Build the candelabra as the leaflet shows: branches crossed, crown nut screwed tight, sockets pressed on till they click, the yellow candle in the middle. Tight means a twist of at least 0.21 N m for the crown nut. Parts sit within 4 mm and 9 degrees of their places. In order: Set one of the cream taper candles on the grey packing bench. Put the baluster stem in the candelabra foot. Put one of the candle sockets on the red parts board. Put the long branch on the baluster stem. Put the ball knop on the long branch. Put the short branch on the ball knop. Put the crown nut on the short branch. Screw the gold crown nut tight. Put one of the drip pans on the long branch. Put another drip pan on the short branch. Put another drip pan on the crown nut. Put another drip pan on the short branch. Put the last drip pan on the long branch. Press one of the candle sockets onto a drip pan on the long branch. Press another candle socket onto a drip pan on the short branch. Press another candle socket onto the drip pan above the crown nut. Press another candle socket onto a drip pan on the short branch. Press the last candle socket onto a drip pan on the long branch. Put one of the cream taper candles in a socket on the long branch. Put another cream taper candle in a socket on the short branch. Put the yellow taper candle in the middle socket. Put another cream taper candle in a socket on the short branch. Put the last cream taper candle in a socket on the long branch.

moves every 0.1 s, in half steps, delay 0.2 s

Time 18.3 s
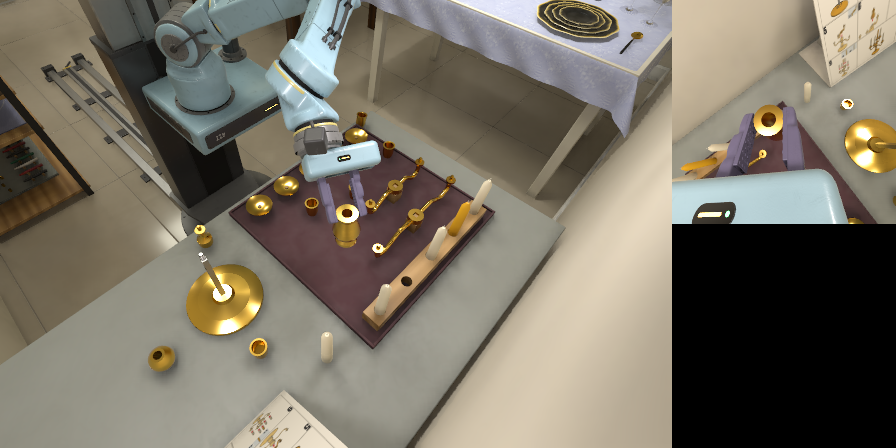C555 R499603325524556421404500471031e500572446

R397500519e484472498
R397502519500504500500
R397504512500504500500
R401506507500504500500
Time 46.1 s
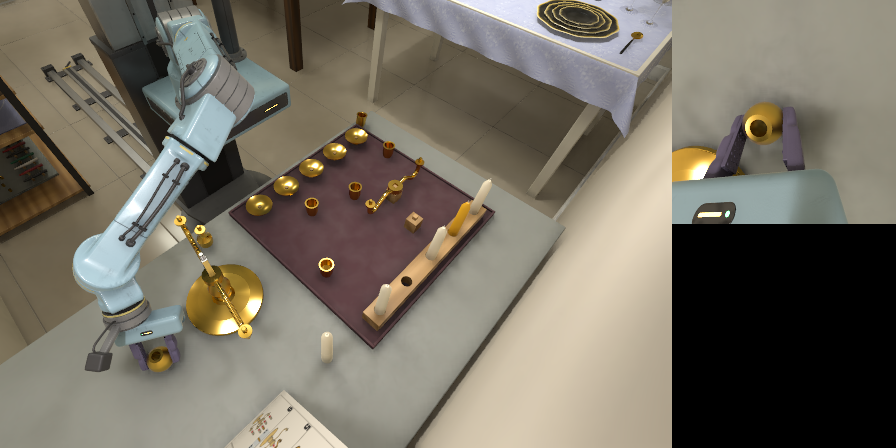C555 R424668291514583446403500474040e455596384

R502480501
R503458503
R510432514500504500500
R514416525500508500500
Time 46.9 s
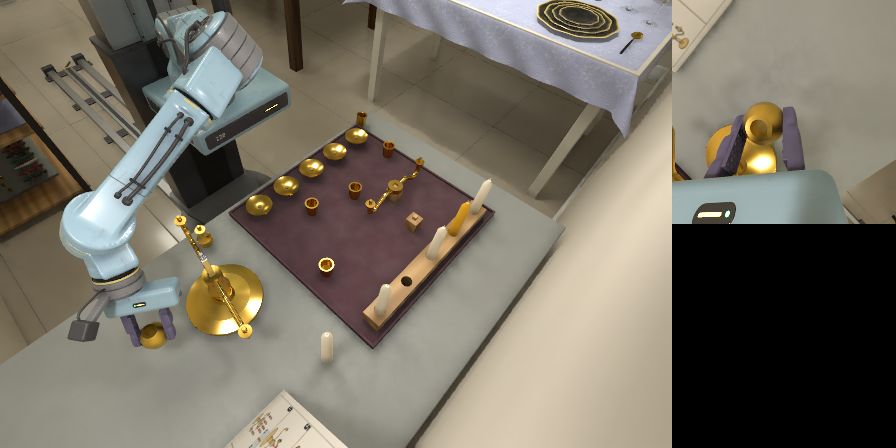C555 R428644298511583445402500481040e462579394

R527412542500514500500
R535418549499514502500
R541432561499518502500
R547448569500522500500e558474578
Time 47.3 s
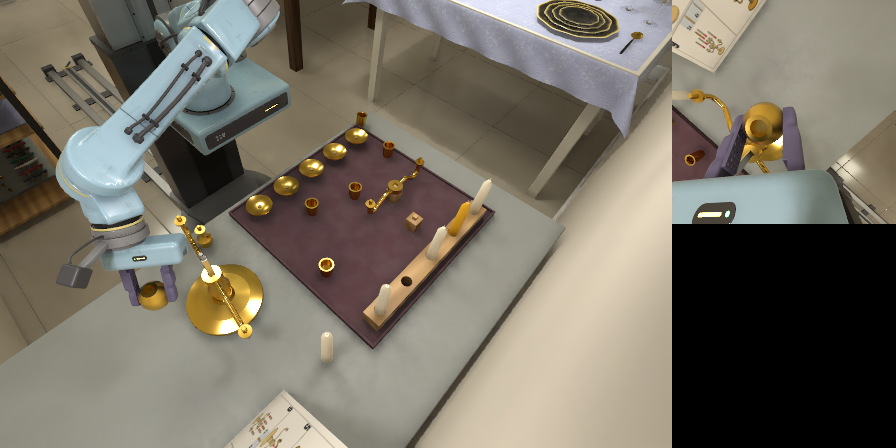C555 R435625308506583444400500490040e469567407

R550474572502522501500e563490577
R548496570502520501500e560500574
R535508554500516500500
R523510536500510500500
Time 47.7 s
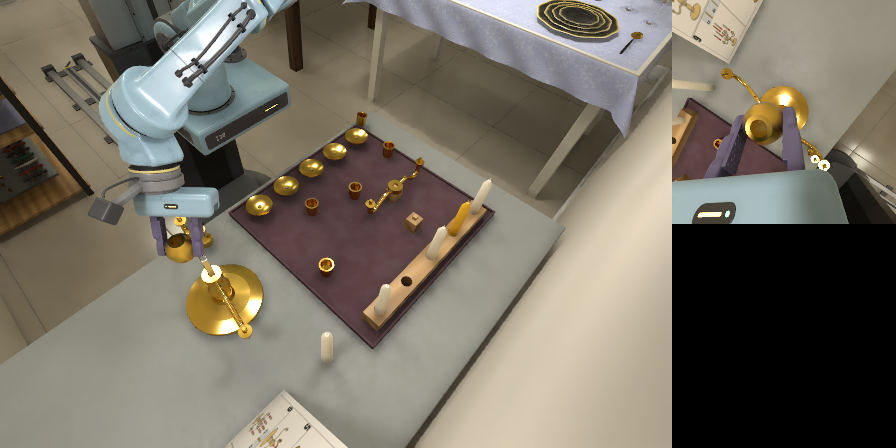C555 R445618323497583444400500506040e482563424

R511508515500506500500
hold
R500500500
hold
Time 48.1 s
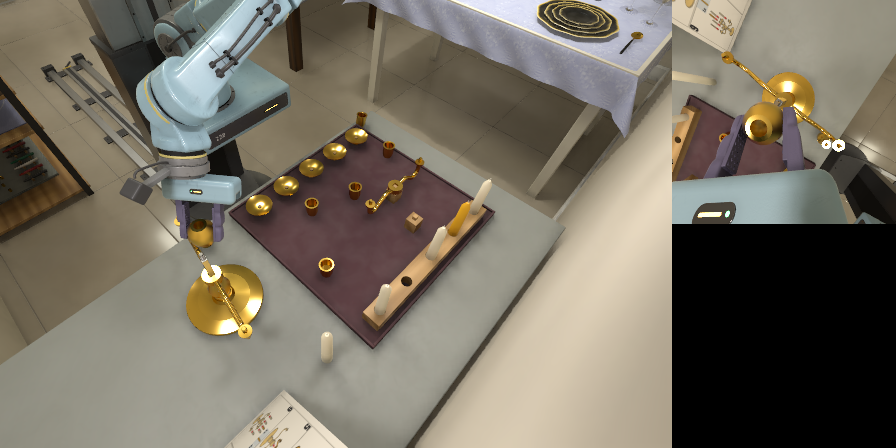C555 R448620328494583444401500511040e486564429

hold
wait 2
R492506488
R485512477
R486518480
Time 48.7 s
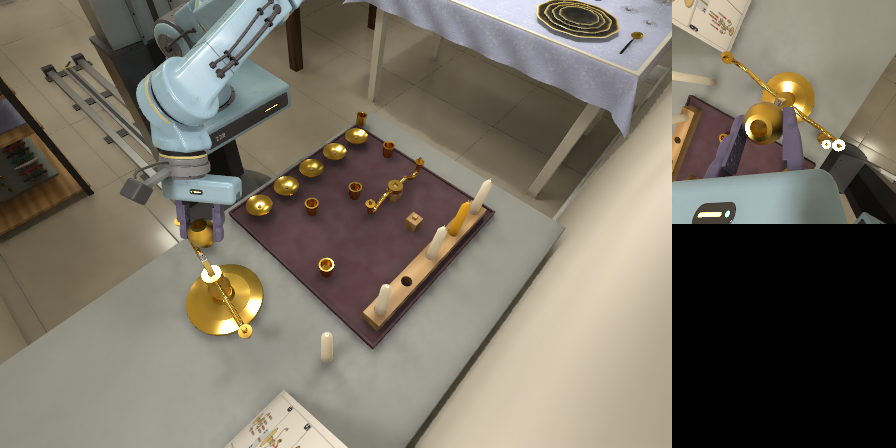C555 R448620327494583444401500511040e486564427

R495520490501500498500
R499522497
R498522499
R500524500
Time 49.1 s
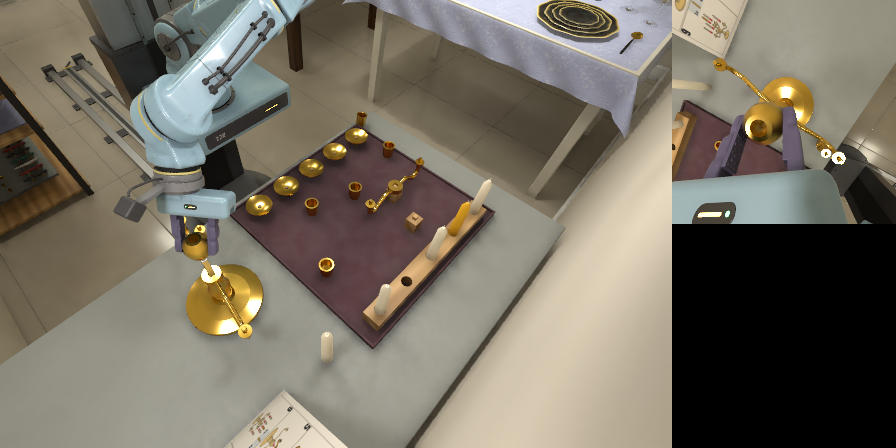C555 R446624324494583445401501511040e485566423

R500524500
R500530500
R500538500
R500546500
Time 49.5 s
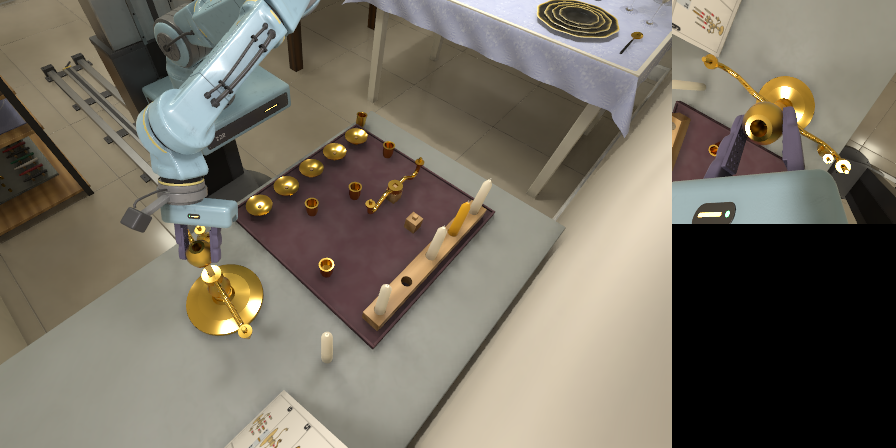C555 R446630324494583445401501511040e485569422

R499548502e511528489
R501538503
R500522500
hold
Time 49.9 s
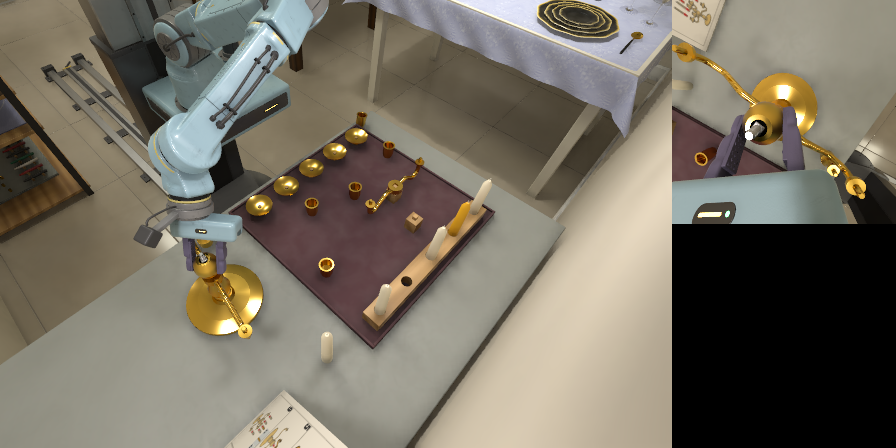C555 R446640324494583445401501511040e487574420

R500502500
hold
hold
R500504500502500501516
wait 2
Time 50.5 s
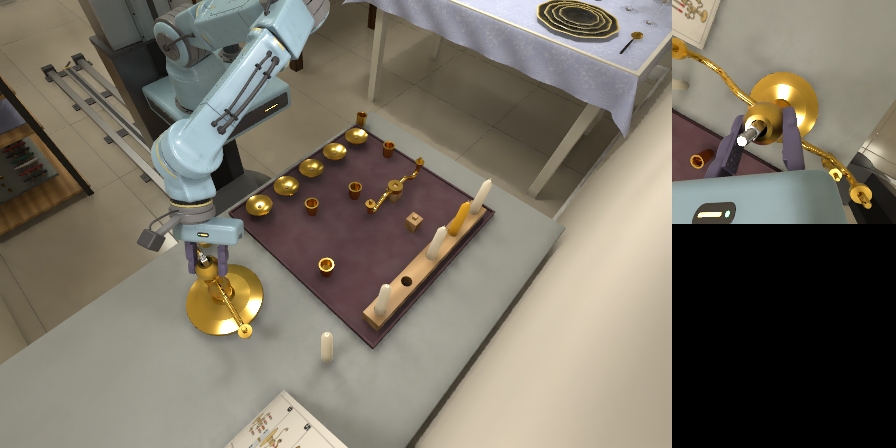C555 R446641324494583445401501511040e487575419

hold
R498492506
R497480514
R502466529
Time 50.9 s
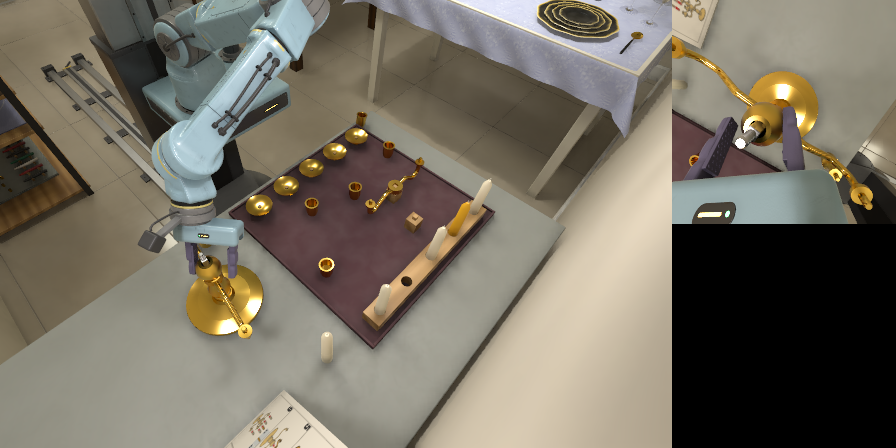C555 R446641324494584445401500511056e487574420

R516454542
R537462555500500500492
R561488559502502501500
R578508559504504501500e544512575
